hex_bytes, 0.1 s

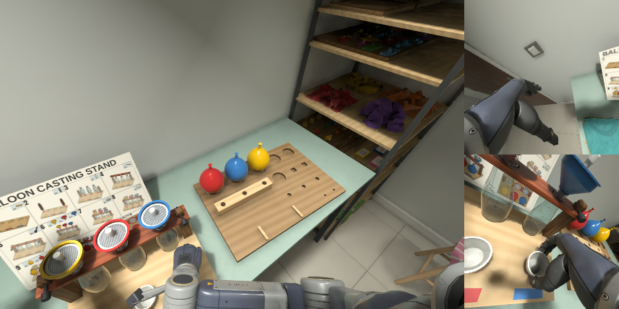R -137 684 197, 0 100 2, -21 -2 98, 53, tips 15 10 124, 24 78 125, 6 78 125, -10 43 56, -22 42 51. L -692 303 -44, 1 100 0, 87 0 -49, 96, tips 15 12 123, 21 -106 124, 4 -106 125, -13 -107 122, -28 -104 102. Base. Camera 1547, 0 70 71, 100 0 0

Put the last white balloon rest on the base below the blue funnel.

800800800800800800991800800800800800800800800800800800800800800800800800800800800800000800800800800800800800800800800800800800800800800800800
